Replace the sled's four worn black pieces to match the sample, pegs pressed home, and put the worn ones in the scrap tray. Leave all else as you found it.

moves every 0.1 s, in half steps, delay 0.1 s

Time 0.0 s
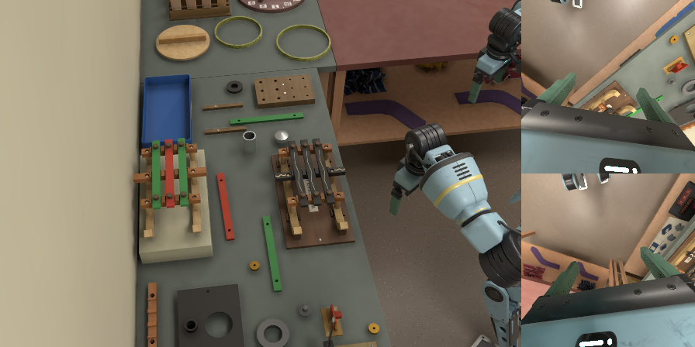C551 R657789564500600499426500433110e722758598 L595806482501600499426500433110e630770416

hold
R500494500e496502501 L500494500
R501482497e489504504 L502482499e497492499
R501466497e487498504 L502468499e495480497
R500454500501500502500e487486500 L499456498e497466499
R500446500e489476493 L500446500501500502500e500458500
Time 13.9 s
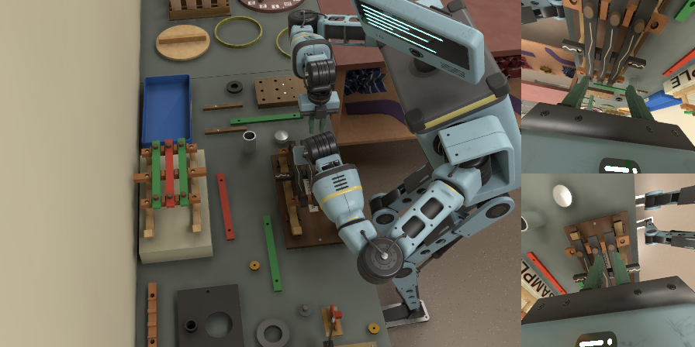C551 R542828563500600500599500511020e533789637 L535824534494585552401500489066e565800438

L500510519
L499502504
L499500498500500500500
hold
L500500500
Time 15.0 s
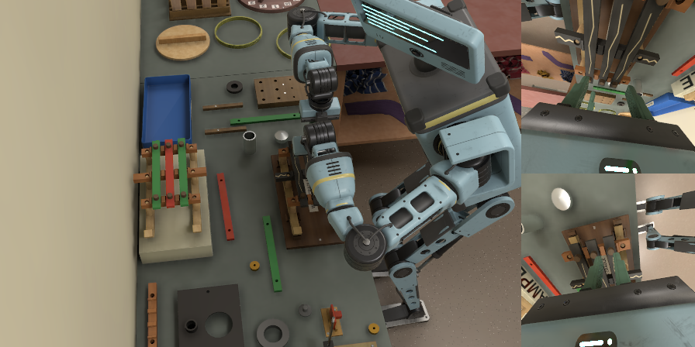C551 R542835563499600500599501511020e534789638 L536829543495587550401501489066e561802444

R502548499 L504560520e501526510
R500532500 L502554506
R500516500 L502542499
L500530500
L500524500
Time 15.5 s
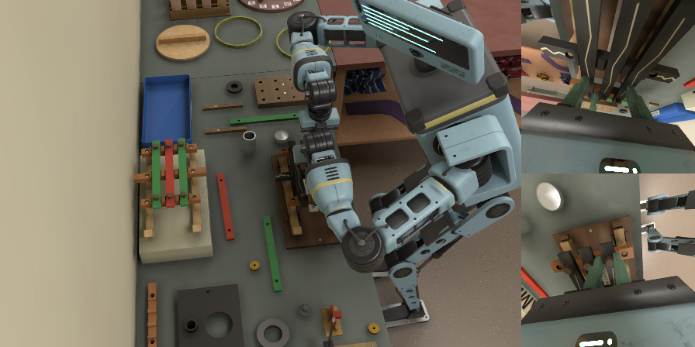C551 R543843563500600500599500511020e534793639 L537842546495586550401501489066e562808446

R500500500500500500480 L500528500
L500530500
hold
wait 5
R494502500
hold
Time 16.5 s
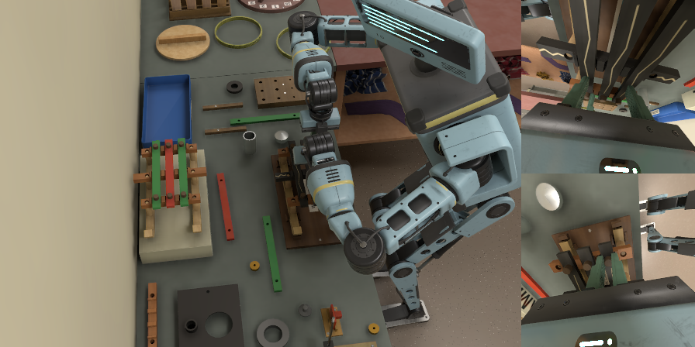C551 R543843563500600500599500511013e534794639 L537842546495586552401500489066e563808445

hold
R494494500
R494484500
R494472500
R494460502
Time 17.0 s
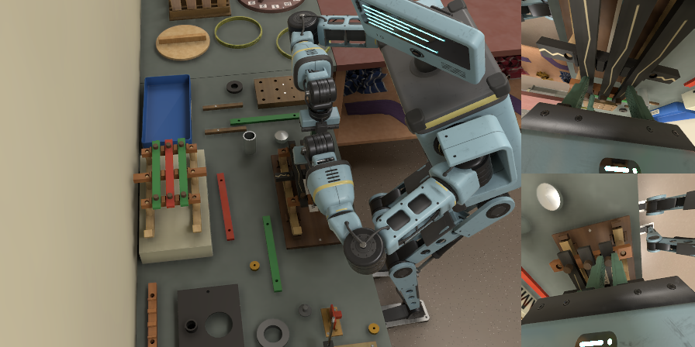C551 R543840563501600500599499511013e534792638 L537842546495586552401501489066e563809445

R492448515
R488444535
R483464571
R475488607
R473502624e565494618
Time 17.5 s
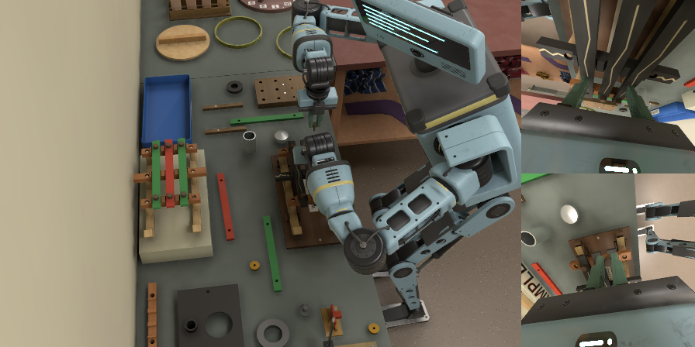C551 R540830578500600500599500511013e540787654 L537842546495585552401501489066e563809445

R473502624e577492614
R472502622e584492605
R472502622501500497500
R472502622
R472504622
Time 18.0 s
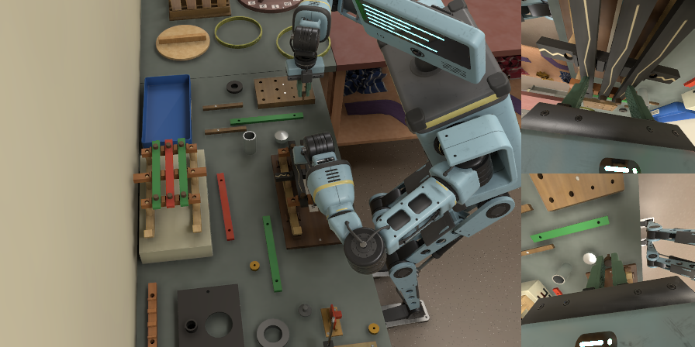C551 R533830612501600499599499511013e563785682 L537842546495586552401500489066e563808445

R473518618
R475538607
R482570575
R490594541
R495582516
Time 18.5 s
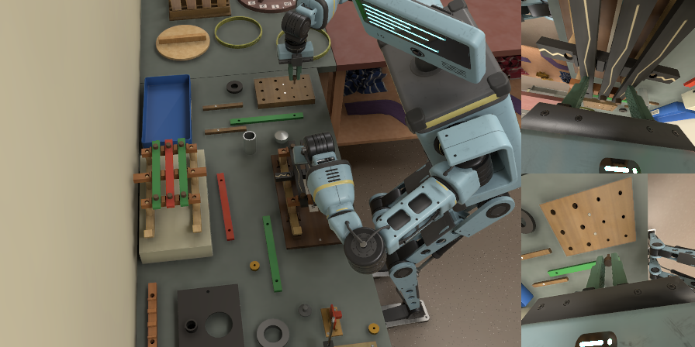C551 R528844636501600500599499511013e580787691 L537842546495586551401500489066e563808445

R497552503
R497526499
hold
hold
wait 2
R497488499
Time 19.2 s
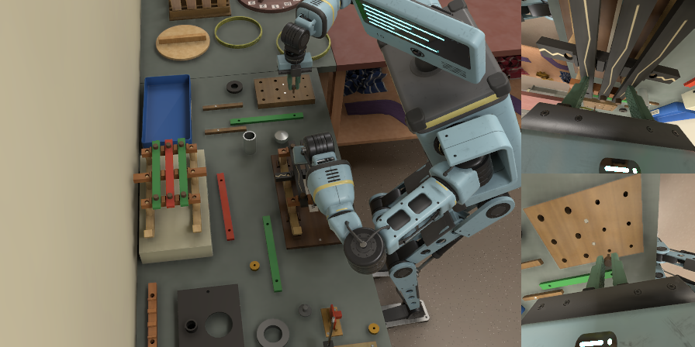C551 R528851637500600500599500511013e580788691 L537842546495586552401500489066e563808445

R497474499
R496454501
R496446501
R498490501e501490502
R498544501
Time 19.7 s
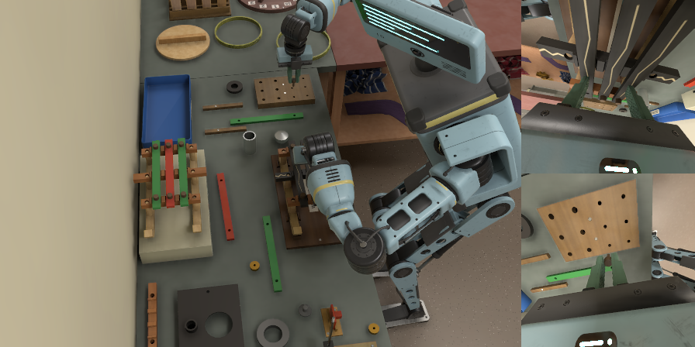C551 R528841636500600500599500511013e580786692 L537842546495586552401500489066e563808445

R496554501499502498500
R498538501
R497520499500500500500
hold
hold
